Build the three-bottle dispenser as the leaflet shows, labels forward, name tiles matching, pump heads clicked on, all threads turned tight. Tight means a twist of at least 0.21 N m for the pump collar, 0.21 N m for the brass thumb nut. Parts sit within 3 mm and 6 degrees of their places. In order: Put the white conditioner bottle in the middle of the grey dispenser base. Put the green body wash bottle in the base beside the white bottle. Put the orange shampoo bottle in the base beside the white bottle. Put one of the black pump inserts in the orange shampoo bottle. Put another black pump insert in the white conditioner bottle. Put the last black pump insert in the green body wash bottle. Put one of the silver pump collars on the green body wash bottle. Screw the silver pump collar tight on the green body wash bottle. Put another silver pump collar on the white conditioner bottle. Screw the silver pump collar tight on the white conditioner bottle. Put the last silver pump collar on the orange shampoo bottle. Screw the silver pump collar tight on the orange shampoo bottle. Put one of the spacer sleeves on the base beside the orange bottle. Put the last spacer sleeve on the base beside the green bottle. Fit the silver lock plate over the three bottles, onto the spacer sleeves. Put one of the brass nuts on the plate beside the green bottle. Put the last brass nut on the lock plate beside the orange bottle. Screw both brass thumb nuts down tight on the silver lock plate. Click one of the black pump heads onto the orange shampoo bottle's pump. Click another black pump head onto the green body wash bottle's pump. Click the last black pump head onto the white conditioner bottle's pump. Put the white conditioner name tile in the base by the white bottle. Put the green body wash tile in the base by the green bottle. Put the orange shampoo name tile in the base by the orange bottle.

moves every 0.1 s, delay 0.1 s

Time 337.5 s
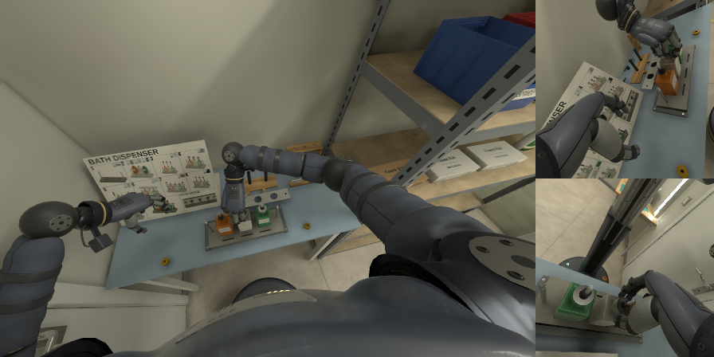C554 R478648317500600500503500400028t515525625i524568626m506569626r490540566l479539559e550594320 L414630304500600500448500415062t515492625i524415625m506415625r490460566l479461560e390609211

R500500500500518500500t501510497i499495498m500495498r500500498l500501498
R501500500500543500500t501516495i499492498m500493497r500500497l501500497
R502500501500554500500t502517495i499492498m500492497
R502500501500557501500r500500497l501500497
R501500500500557501500i498492498r500500497
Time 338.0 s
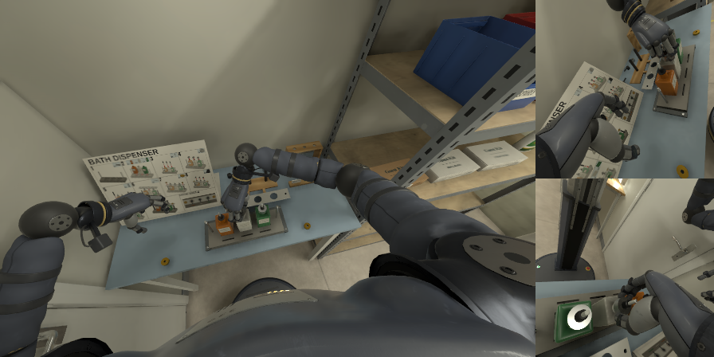C554 R478649317501600501447501415024t514528624i524566625m506568625r490540563l479539557e559598317 L414630304500600500448500415062t515492625i524415625m506415625r490460566l479461560e389609211

R500500500500557501500l500500498
R500500500500555501500t503516496r500500497l500500498
R501500500500553501500
R501500500500552501500r500501497l500501498
R500500500501553500500
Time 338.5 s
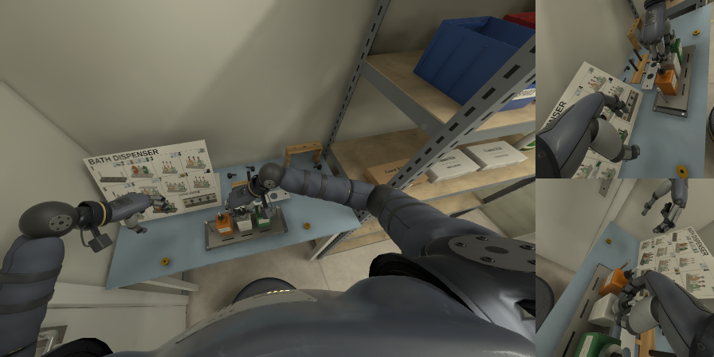C554 R479649317501600500400501503024t514528624i523566625m506568625r490540559l479539553e579606306 L414630304500600500448500415062t515492625i524415625m506415625r490460566l479461560e390609211

R500500499501555500500
R500500500501556500500t504516496r500501499l500501499
R500500500501557500500
R500500500501557500500
R500500499501557499500i499491498r499501499l500501499
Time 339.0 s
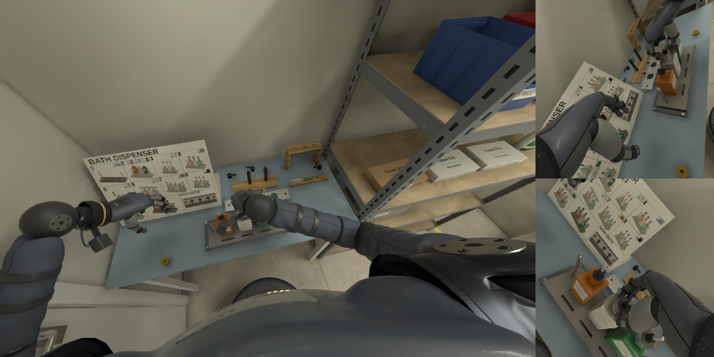C554 R479649318499600500452500588024t515528624i523566625m506567625r490541557l478541552e570622286 L414630304500600500448500415062t515492625i524415625m506415625r490460566l479461560e390609211

R500500499500557499500e441512470
R500500499500543499500
R500500499501519499500
R501500499501505499500
hold
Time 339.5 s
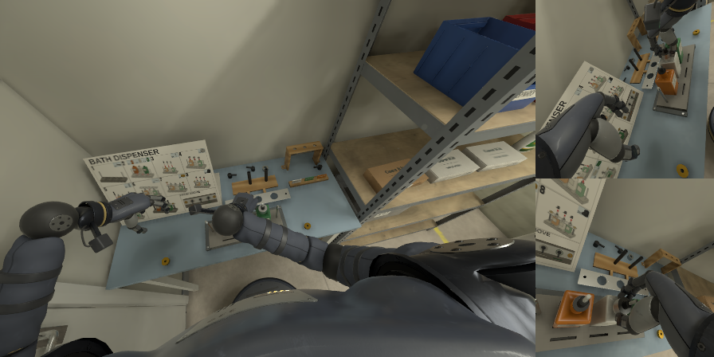C554 R479649317500600501520500598024t513528624i524566625m506568625r490542556l478542551e548629273 L414630304500600500448500415062t515492625i524415625m506415625r490460566l479461560e390609211

hold
hold
hold
Rt507516496r500501499
hold
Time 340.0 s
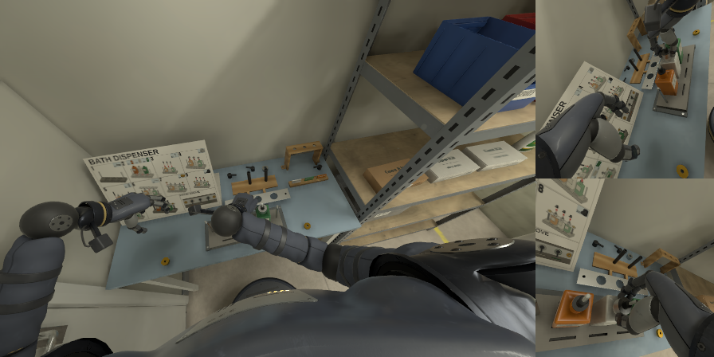C554 R479649317500600501520499598024t513528624i524565625m506568625r490542556l478542551e548629273 L414630304500600500448500415062t515492625i524415625m506415625r490460566l479461560e390609211

Rt505511497i499494498m499494498r500501500
Rt501503500i500498500m500498500r500500501
Rt499499500i500501500m500501500
Rt500498500i500502500m501503500r500499500
R500500500t500497500i499504500m500504500
Rt500495500i500505500m500505500r500499500l500500501
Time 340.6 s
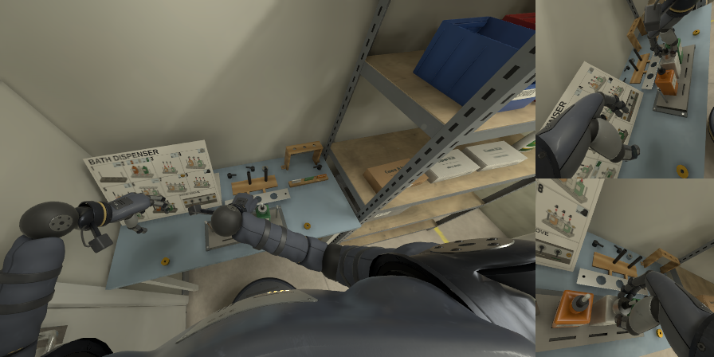C554 R479649317500600501521499598028t513525624i525567626m507570625r490542556l478542551e547629273 L414630304500600500448500415062t515492625i524415625m506415625r490460566l479461560e390609211

Rt501495500i499505500r500499504l500499501
Rt502497500m500501500l501498505
Rr500499507l500499503
Rl501498505
R500500500500495500500r500500504l501499504
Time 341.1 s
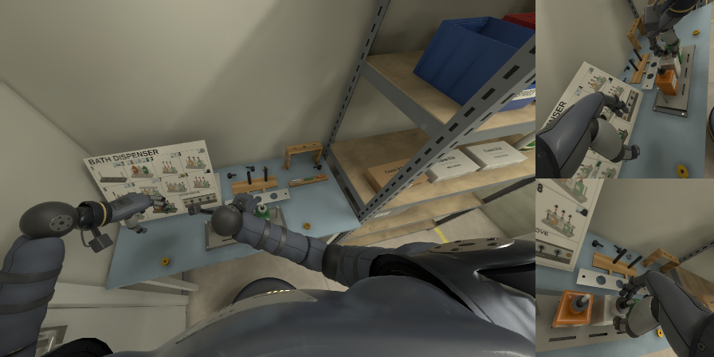C554 R479649317500600501521499598037t514521624i524573626m506573625r490540562l478540555e547629273 L414630304500600500448500415062t515492625i524415625m506415625r490460566l479461560e390609211

R500500501500478500500r500500502l501499504
R500500501500460500500r500500502l500500502e541495521
R501499501500453500500l500500501
R502499501500457500500t500505500i500494500m500495500l500500501
R501499500499474501500t500512500i500487500m500488500
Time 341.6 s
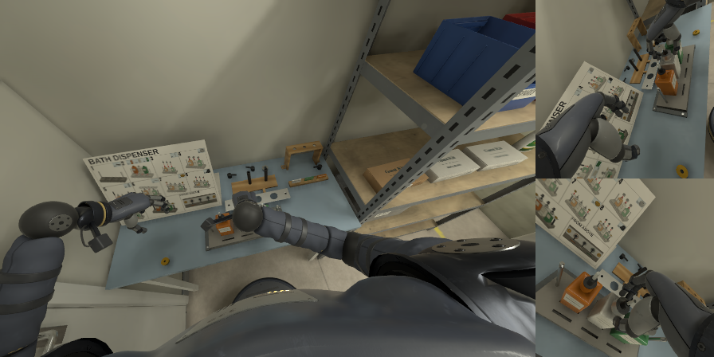C554 R479649317501600501464499593037t515521624i524573626m506573625r490540566l479539559e561626280 L414630304500600500448500415062t515492625i524415625m506415625r490460566l479461560e390609211

R499500500499491501500t500512500i500487500
R499500499t501503499i500498499m500500499
Rt503515495i498493497m500499498r500500498l500500498
Rt504528489i498488494m499493495r500500497l501500497
Rt504531488i497483494m499488495
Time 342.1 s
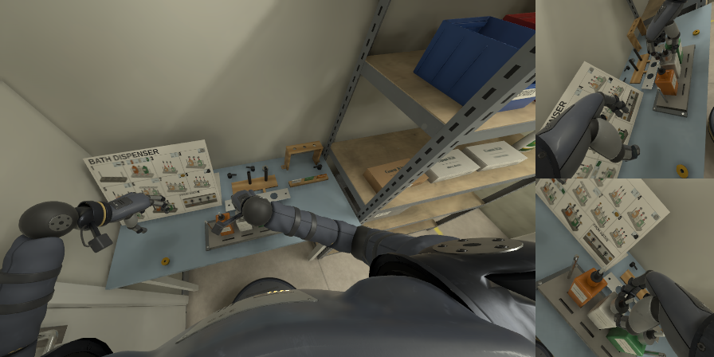C554 R479649317500600500450500587024t515528624i524568626m506565624r490540565l478539559e568624284 L414630304500600500448500415062t515492625i524415625m506415625r490460566l479461560e390609211

Rt504528489i497481494r500500497l501501497
Rt504525491i497480494r500500497
Rt504519494i498483495m500492497l500500498
Rt504523492i498482495m500491497r500500497l500500498
Rt504520494i498484496m500493498l500500498
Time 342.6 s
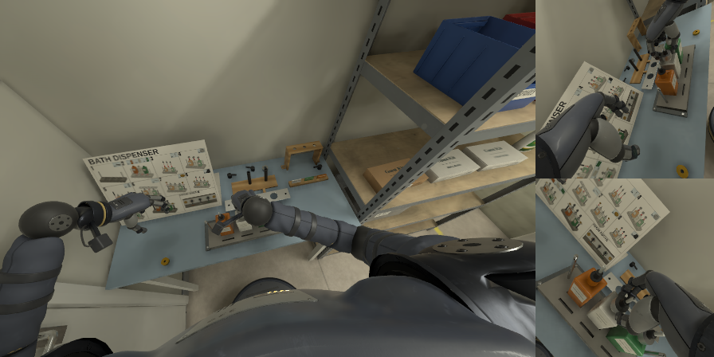C554 R479649317500600500450500587022t514529624i524568625m506564624r490540561l479540555e568624284 L414630304500600500448500415062t515492625i524415625m506415625r490460566l479461560e390609211

R500500500500501500500r500501497l500501498
R500500500500506500500i497484495l500501498
R500500500500511500500
R500499500500514500500t504523492i497484495m500493497r500501498
R500499500500514500500t506527490i497483494m500491496l500501499
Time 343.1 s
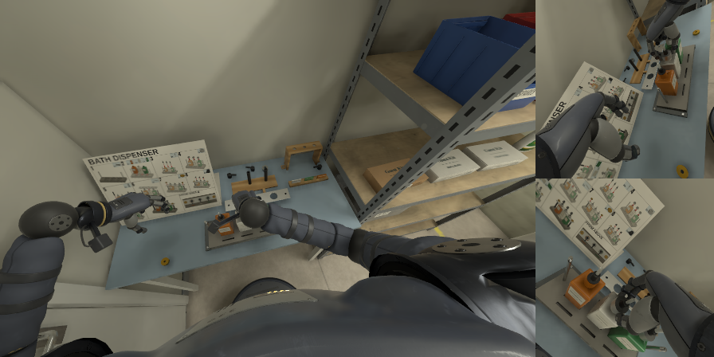C554 R479649317500600500460500592022t512528624i524567625m506563624r490541558l478541552e566625282 L414630304500600500448500415062t515492625i524415625m506415625r490460566l479461560e390609211

R500500500501514500500t508530488i497482494m500489495e487503495
R500500500501513500500t510531488i497481494m500488495r499501499
R500499499500510500500t509527490i497480494m500492497
R500500499500506500500t509521493i497481494m500497500r499501499
R500500500500505500500t509524492i496478493m500495499
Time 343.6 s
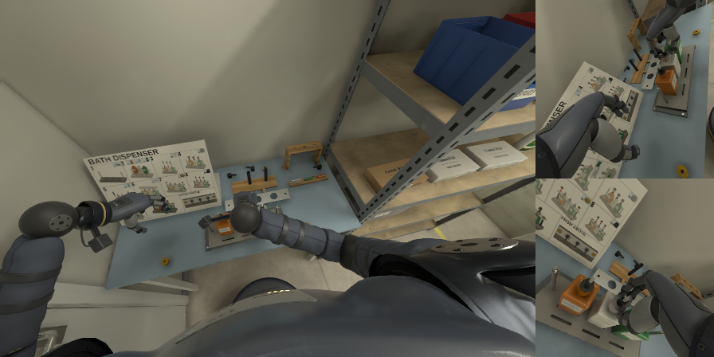C554 R479649317500600501481499598016t511532623i524567626m506559622r490542556l478542551e560627278 L414630304500600500448500415062t515492625i524415625m506415625r490460566l479461560e390609211

R500500500500505499500t510527489i496477492m499494498r500501500
R500500500500505499500t510529488i496476491m499493497
R498500498499504500500t504520491i499486496m499492497
R498500498500504500500t501511495
R498500498500504500500t501511495
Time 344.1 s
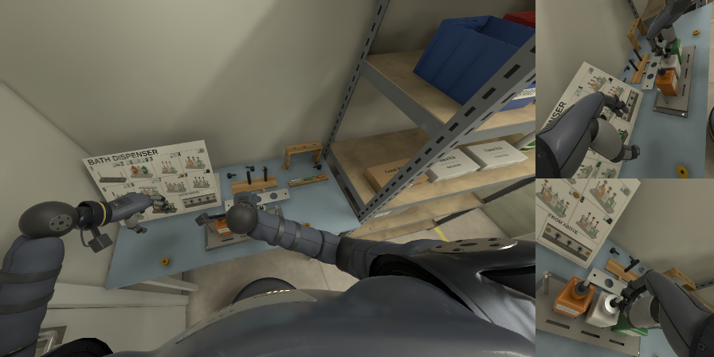C554 R479649317500600501490500600000t517551617i522555623m505552621r490543556l478542551e556628277 L414630304500600500448500415062t515492625i524415625m506415625r490460566l479461560e389609211

R498501498500504500500t499489505i501504501m501505503r500497509l501497508
R498501498500504500500t500497502i500500499m501501501r500498507l501498506
R498501498499504500500m501501501r500499502l501500502
R498500498499505500500t500496503i500498500l501501498
R498500498500508500500t500493504i500499500m500501501
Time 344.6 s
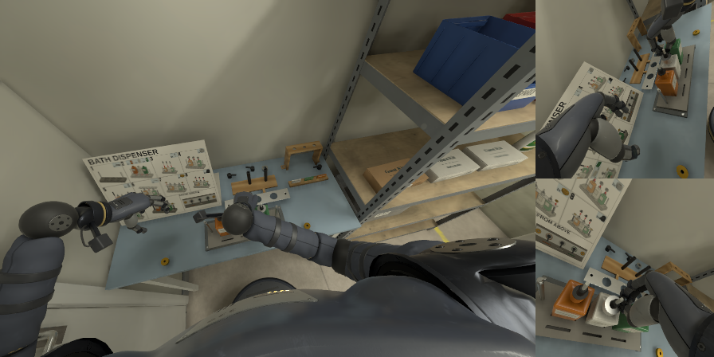C554 R479649317500600500499500600000t516551618i523557624m506554623r490541561l479540556e554628276 L414630304500600500448500415062t515492625i524415625m506415625r490460566l479461560e389609211

R498501499500512500500t500491504i500499500m500502501r500501497l500500498
R498501499500513500500t500489504m500503501r500501498
R498501498500512500500t499484505i500502501m501505502r500499507l500499506
R498501498500507500500t500482506
Rt500480506
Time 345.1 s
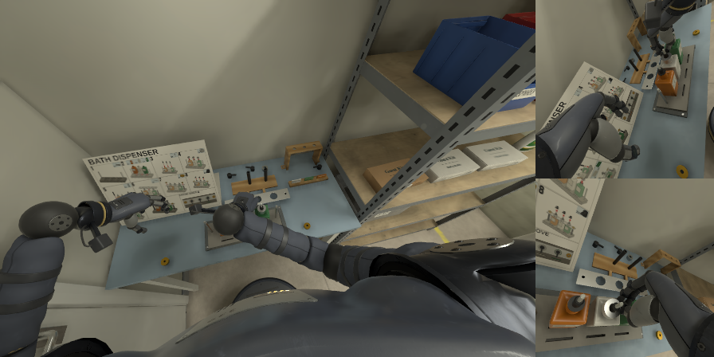C554 R479648318500600501520499598000t514547620i524558625m506558625r490541562l479539556e548629273 L414630304500600500448500415062t515492625i524415625m506415625r490460566l479461560e389609211

Rt502479505r500500502
Rt502479505
Rt503479504
Rt504480504
R497501498t506489502
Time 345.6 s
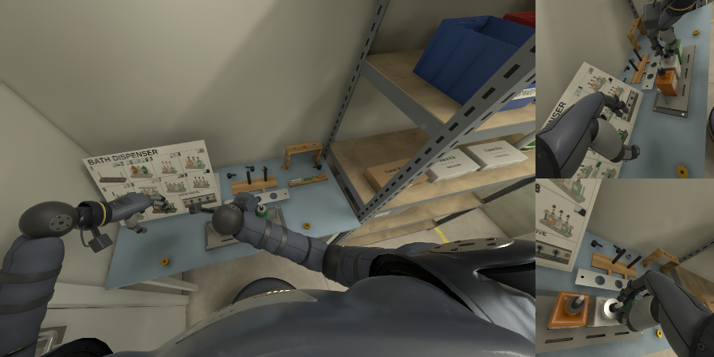C554 R479649317500600500521500598017t512527626i524559626m507559625r490540566l479539560e547629272 L414630304500600500448500415062t515492625i524415625m506415625r490460566l479461560e389609211

Rt505497501
Rt503503500
Rt502505499i500503500m500503500
Rt501497498i500511500m500511500
Rt500487497i501521499m500519500
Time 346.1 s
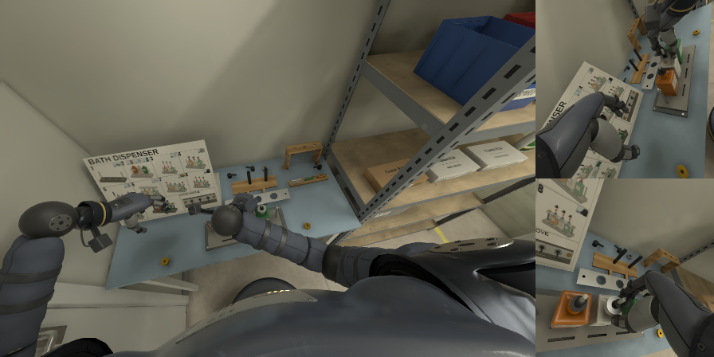C554 R479649317500600500520500598023t518523626i524561626m507561625r490540566l479539560e547629272 L414630304500600500448500415062t515492625i524415625m506415625r490460566l479461560e390609211

Rt498489498i500518499
Rt498496499i500509500
Rt498502500
hold
hold
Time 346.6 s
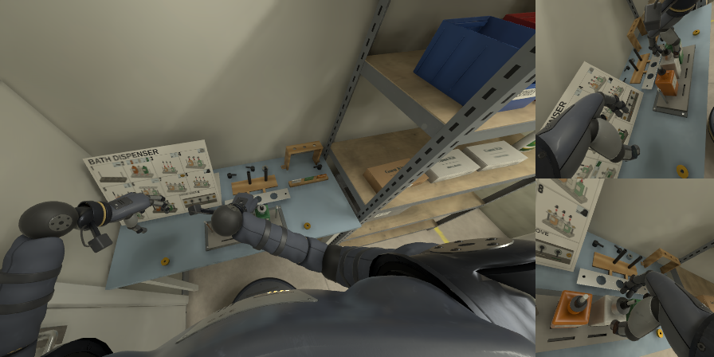C554 R479649317500600500520500598049t516514624i524579626m507579625r490540566l479539560e547629272 L414630304500600500448500415062t515492625i524415625m506415625r490460566l479461560e390609211

hold
hold
hold
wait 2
Rt499502500i500498500m500498500
Rt499505500i500494500m500495500
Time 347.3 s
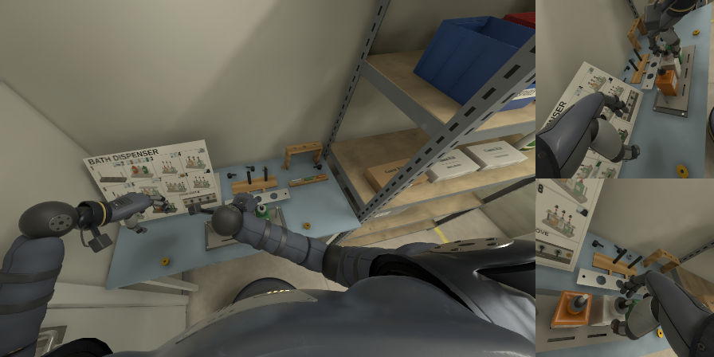C554 R479649317500600500520500598048t515515624i524579626m507579625r490540566l479539560e547629272 L414630304500600500448500415062t515492625i524415625m506415625r490460566l479461560e390609211

Rt500505500
Rt500502500i500499500m500499500
Rt501511498i499495499m499495499r500500498l500500498
Rt500499500i500499500m500499500r500499500l500500499
Rt501508499i500494499m500495499r500500499l500500499
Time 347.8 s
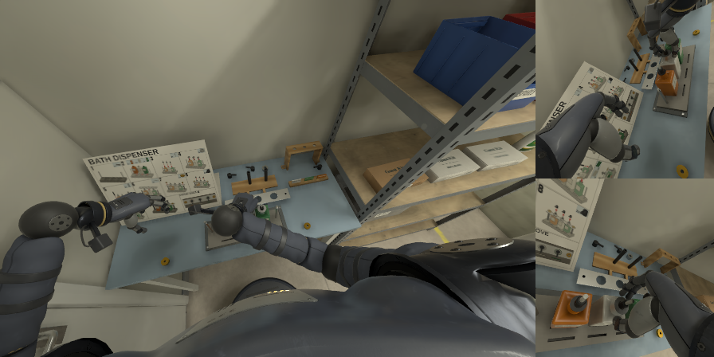C554 R479649317500600500520500598034t515523624i523572625m506573625r490540565l479539559e547629272 L414630304500600500448500415062t515492625i524415625m506415625r490460566l479461560e390609211

R500500500500486500500t500497501i501502500m500501500r500500501l500500501
R501501501500466500500i500502500
R502500502500455500500m500502501e547492524
R501500502499452500500t500501500i500499500m500499500
R501499501499466501500t500510500i500490500m500490500
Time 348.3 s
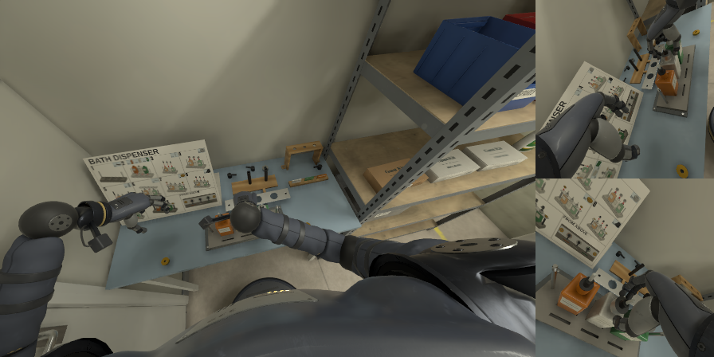C554 R479649318501600500470500595036t515522624i524573625m506573625r490540566l478539560e560627278 L414630304500600500448500415062t515492625i524415625m506415625r490460566l479461560e390609211

R500499500500486501500t500512500i500489500m500488500
Rt500510500i500489500m500489500
Rt501507498i499497499m500501499r500500499l501500499
Rt502520493i498491496m500498497r500500497l501500497
Rt504531486i497485493m499493494
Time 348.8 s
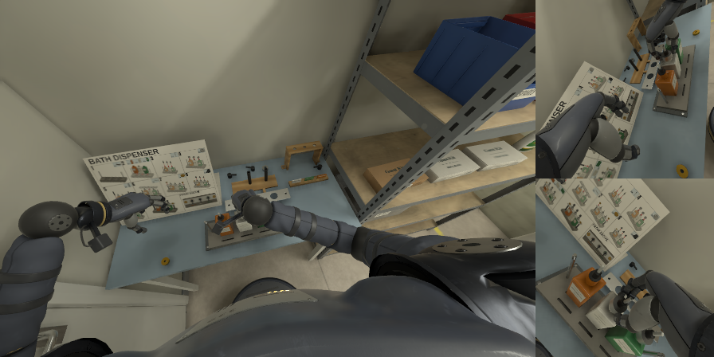C554 R479649318500600500450500587023t515527625i524568626m506563625r490540566l479539559e568624283 L414630304500600500448500415062t515492625i524415625m506415625r490460566l479461560e390609211

Ri498482494m499491495r500500497
Rt504529488i497477493m499489496r500500497l501500498
Rt503526490i497474492m500492498l501500498
Ri496473492m500494499r500500497l500500498
Rt504526489m500496499r500500497l500500498
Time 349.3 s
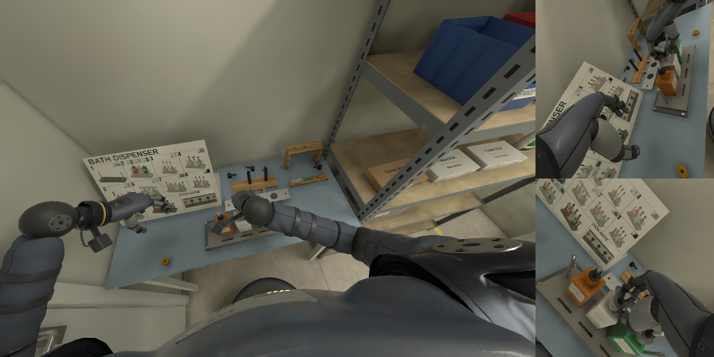C554 R479649318500600500450500587014t515533623i525570626m505556621r490540561l479539555e568624283 L414630304500600500448500415062t515492625i524415625m506415625r490460566l479461560e390609211

hold
Rt504525490i496477493m500499500r500500498l500500498
R500500500t502512497i498489498r500500499l500500499
Rt500499500i500501500m500500499r500500501l500500501
Rt500498500i500502500m500502500
Rt500497500i500503500m500503500
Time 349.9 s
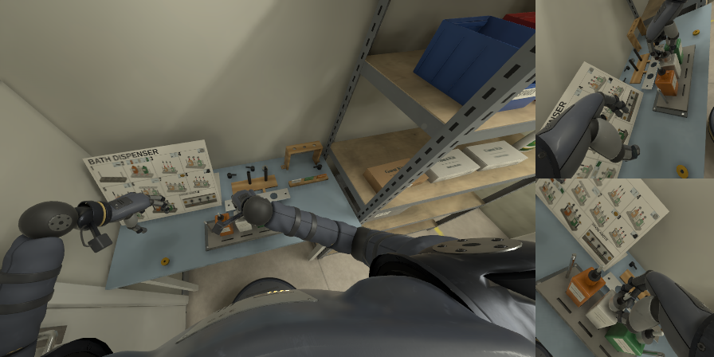C554 R479649318500600500450500587016t514532624i525571626m505556622r490540558l479539553e568624283 L414630304500600500448500415062t515492625i524415625m506415625r490460566l479461560e390609211

Rt500497500i500503500m500504501
Rt500489500i500508499m500513502r500500502l500500502
Rt501486500i499508499m501517502r500501504
Ri499504499m501515502
Rt501493501i499500500m501509502r500501503l500500502
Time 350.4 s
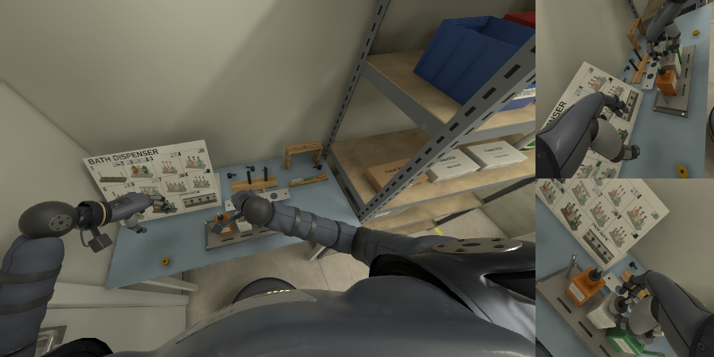C554 R479649318500600500450500587036t514522624i525579626m505568624r491540562l478539556e568624283 L414630304500600500448500415062t515492625i524415625m506415625r490460566l479461560e390609211

Rm500504501r500500502
Rr500500502
Rm500501500l500500502
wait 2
Rt500506500i500495500m500495500l501500501
hold
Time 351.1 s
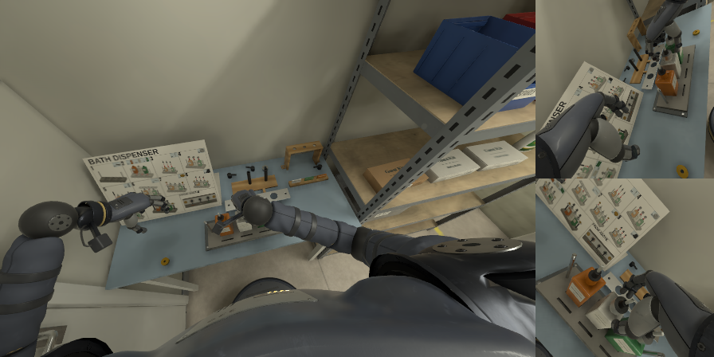C554 R479649318500600500450500587048t515515625i524579626m506578625r490541566l478539559e568624283 L414630304500600500448500415062t515492625i524415625m506415625r490460566l479461560e390609211

Rt500502500i500499500m500499500
Rt501511498i499495499m500495499r500500499l500500499
R500500500500497500500t500503500i500498500m500499500r499500500l500499500
R500500500500486500500t500511498i499493499m500494499r500500499l500500499
R500500500500480500500t501516496i499490498m500492498r500500497l500500497
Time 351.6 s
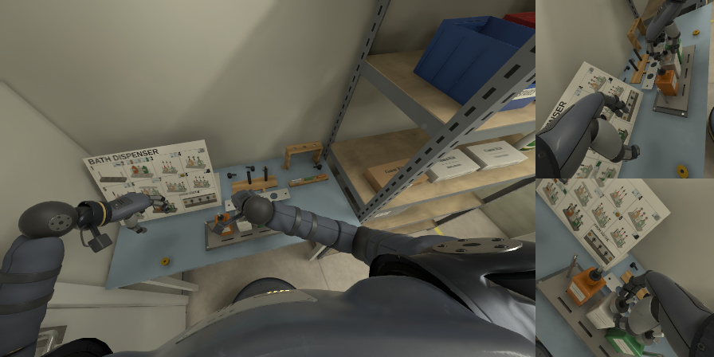C554 R479649318500600500446500584032t516525624i524572625m506572625r490541565l479539559e568624283 L414630304500600500448500415062t515492625i524415625m506415625r490460566l479461560e390609211

R501500501500487500500t502526491i499485496m500486495r500500497l501500497
Rt503528489i498483495m500486495r500500497l501501497
Rt502525490m500489496r500500497l501501498
Rt501523492i498483496m499491497l501501498
Rt501517495i499486497m500493498r500500497l500500498
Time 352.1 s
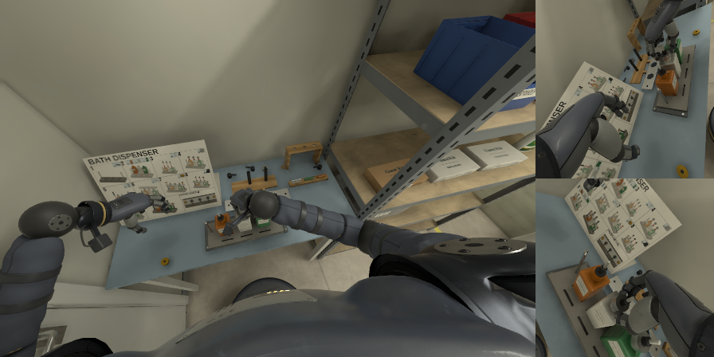C554 R479649318500600500433500574022t516531623i523570625m506566623r490541561l479540555e573622287 L414630304500600500448500415062t515492625i524415625m506415625r490460566l479461560e390609211

Rl500500498
R500500500t501520493i498485496m500493498r500501497l500500498
Rt501525491i498484496m500492497l500501498
Rt502528489i497483495m499490496
Ri497482495r499501499l500501499
R500500499t502530488i497480494m500488496r499501499l500501499
R500501499t502525491i498482495m500490497
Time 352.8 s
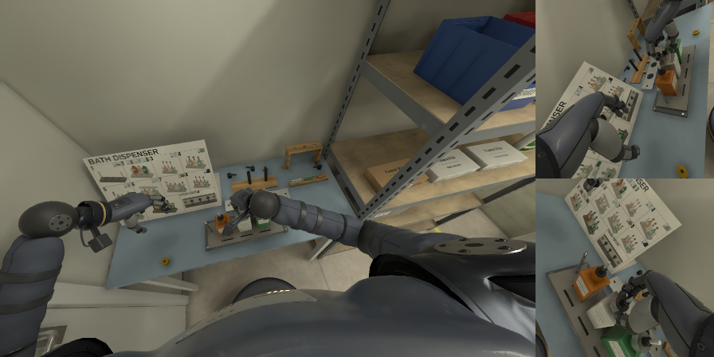C554 R479649318500600500433500575022t516530623i524569625m505564624r490542557l479541552e572622287 L414630304500600500448500415062t515492625i524415625m506415625r490460566l479461560e390609211

Rt501521493i499484496m501493498r500501499
Rt502524491m500492497
Rt502527490i497482495m500490497
Rt503531488i497480494m500489496
R500501500499504500500
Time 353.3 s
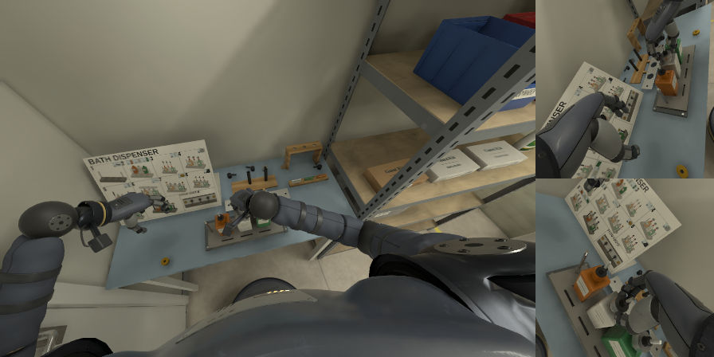C554 R479649318500600500433500575021t516529624i524568626m506564624r490543556l478542551e572622287 L414630304500600500448500415062t515492625i524415625m506415625r490460566l479461560e390609211

R500501500499509500500t503531487
R500501500500512500500
R500501500500514500500
R500501500500514500500e489505493
R500501500500514499500
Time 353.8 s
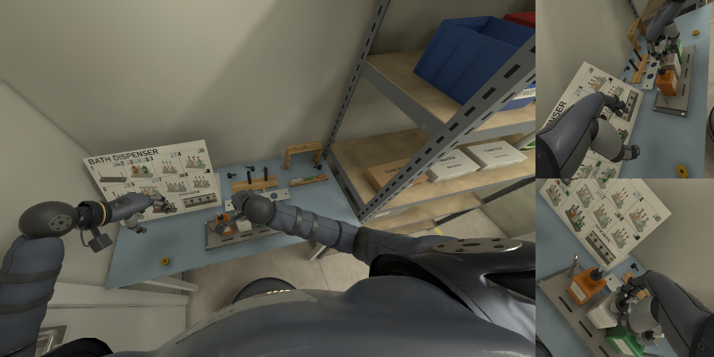C554 R479649318499600500449500586021t513530623i526567626m506564625r490543556l478542551e569624283 L414630304500600500448500415062t515492625i524415625m506415625r490460566l479461560e390609211

R501501500500511499500
R501501500500507500500t509530488m499487495
R501501500500505500500
R500501500500505500500t511531487
R500500501500505500500
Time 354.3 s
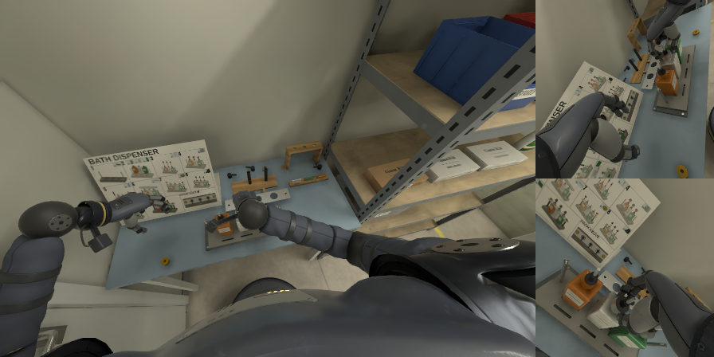C554 R479649317499600500463499593020t511530623i526567625m506564625r490543556l478542551e564626280 L414630304500600500448500415062t515492625i524415625m506415625r490460566l479461560e390609211

R501500501499505499500t512531487i495481493
R501501501500508499500
R500501500500512500500
R500501500500511500500t514531487
R501501500500508500500
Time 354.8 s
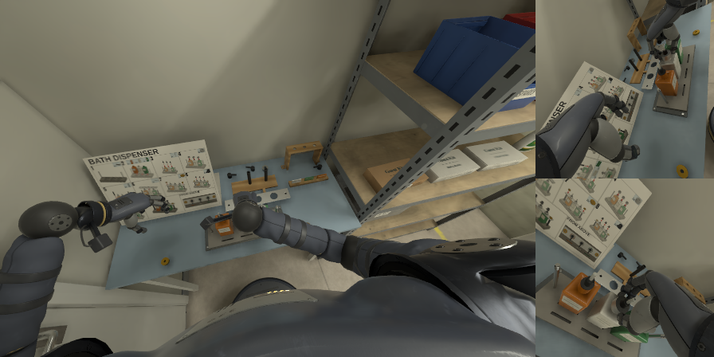C554 R479649317500600500477500597020t510530623i525567625m506564625r490543556l478542551e560627278 L414630304500600500448500415062t515492625i524415625m506415625r490460566l479461560e390609211

R501501500500506500500
R501500501500505500500t516531486m500487494
R501500501500505499500
R500500500500506500500t515532486i495477492m500490496
R499501499500506500500t510527489i495473491m500502502
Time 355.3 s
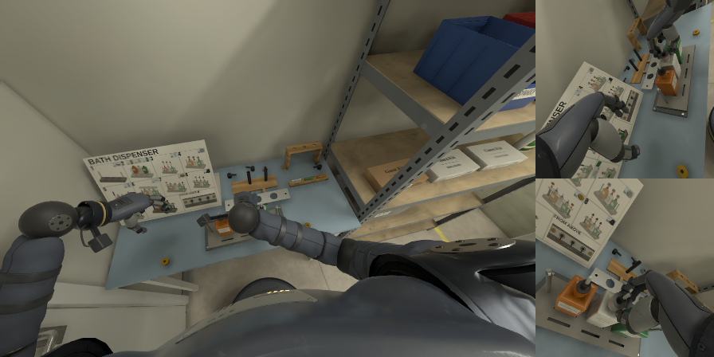C554 R479649318500600500487500599007t518538621i524567625m506553619r490543556l478542551e557628276 L414630304500600500448500415062t515492625i524415625m506415625r490460566l479461560e390609211

R499500500500505500500t496508498i500492498m500499501
R499500500500504500500t496509497i500489497m499496499
R499500500500504500500t493484507i503502502m500506504r500498510l501497509
Rt496493504i501501500m500504503r500498509l501497508
Rt496485506i501501501m501508505
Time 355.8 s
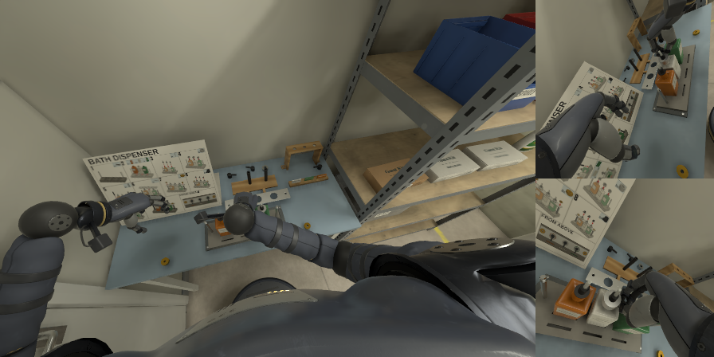C554 R479649317500600500496500600000t518545620i523558625m506554622r490541561l479540555e555629274 L414630304500600500448500415062t515492625i524415625m506415625r490460566l479461560e390609211

Rt499489503i500504501m501507502
Rt499482502i500512501m500514501r500500501l500500501
Rt500473500i500519500m500519500
Rt500473499
Rt500478498i500509500m500509500
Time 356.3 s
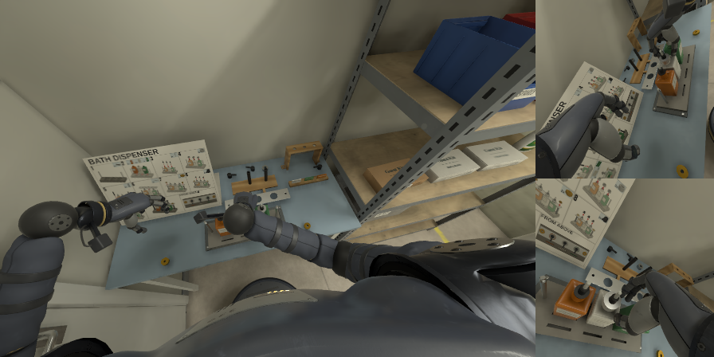C554 R479649317500600500496500600038t515520624i524573625m506573625r490541565l479539560e554629275 L414630304500600500448500415062t515492625i524415625m506415625r490460566l479461560e390609211

Rt500496500
Rt500505501
Rt500508501
hold
Rt500503500
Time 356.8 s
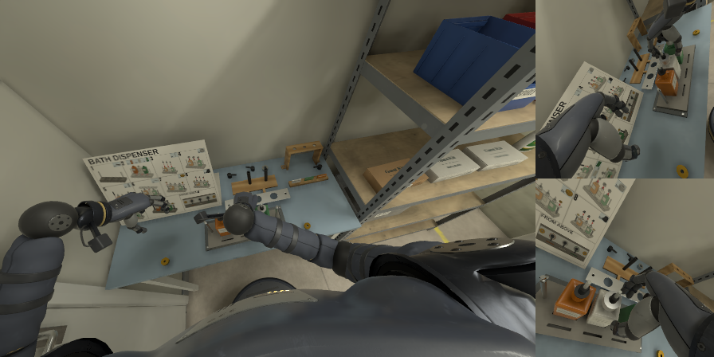C554 R479649317500600500496500600050t515513624i524578625m506578625r490541566l479539560e554629274 L414630304500600500448500415062t515492625i524415625m506415625r490460566l479461560e390609211

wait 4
R501499500
hold
hold
hold
Rt500499500i500501500m500501500
hold
R498500500
R495499499
